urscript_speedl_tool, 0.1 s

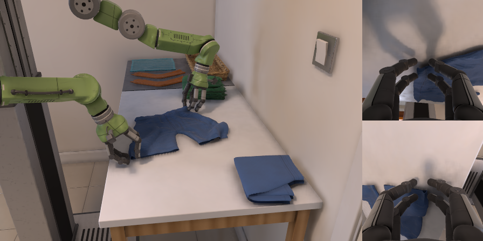R -165 527 806, 40 91 10, -88 41 -23, 20, tips 19 -18 146, 18 18 147, -18 18 147, -18 -18 147. L 34 527 1171, -27 95 -16, 43 -3 -90, 22, tips 19 19 147, 18 -19 146, -18 -19 147, -18 19 147. Base. Camera 1336, -1 45 89, 100 1 0

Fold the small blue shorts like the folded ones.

speedl(in_tool([0.003, -0.001, -0.078, -0.11, -0.02, 0.00]), a=5) # right
rq_move(211) # right
set_thumb([0.000, 0.000, 0.000]) # right
set_index([0.000, 0.000, 0.000]) # right
set_middle([0.000, 0.000, 0.000]) # right
set_ring([0.000, 0.000, 0.000]) # right
speedl(in_tool([-0.023, -0.004, -0.073, -0.06, 0.15, -0.13]), a=5) # left
rq_move(207) # left
set_thumb([0.000, 0.000, 0.000]) # left
set_index([0.000, 0.000, 0.000]) # left
set_middle([0.000, 0.000, 0.000]) # left
set_ring([0.000, 0.000, 0.000]) # left
set_base([0.000, 0.000, 0.00])
